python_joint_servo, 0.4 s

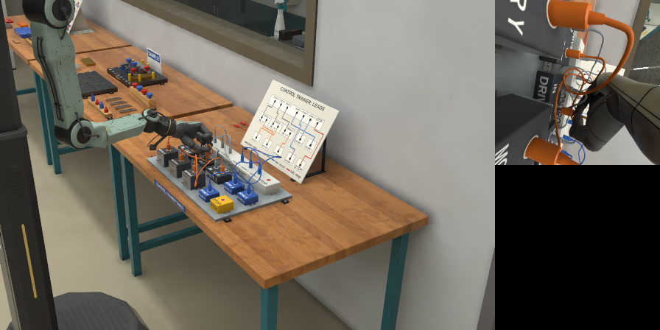R joints -21 -1 85 -61 -41 0, 626 38 92, 46 -74 -49, 85 53 0, 0, tips 22 45 128, 25 64 130, 8 53 82, -14 48 73. Torso joints 735. Base. Camera -389 -1844 1078, 48 76 -44, 85 -53 1
arm.servo_j([-0.375, -0.016, 1.490, -1.061, -0.719, -0.001])
arm.gripper.move(0.000)
arm.move_thumb(0.022, 0.045, 0.128)
arm.move_index(0.025, 0.064, 0.130)
arm.move_middle(0.008, 0.053, 0.082)
arm.move_ring(-0.014, 0.048, 0.073)
torso.move(0.735)
base.move(0.000, 0.000, 0.000)

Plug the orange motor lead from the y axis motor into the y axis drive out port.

arm.servo_j([-0.375, -0.004, 1.440, -1.093, -0.703, 0.042])
arm.move_thumb(0.024, 0.062, 0.120)
arm.move_index(0.028, 0.048, 0.120)
arm.move_middle(0.008, 0.054, 0.076)
arm.move_ring(-0.014, 0.050, 0.069)
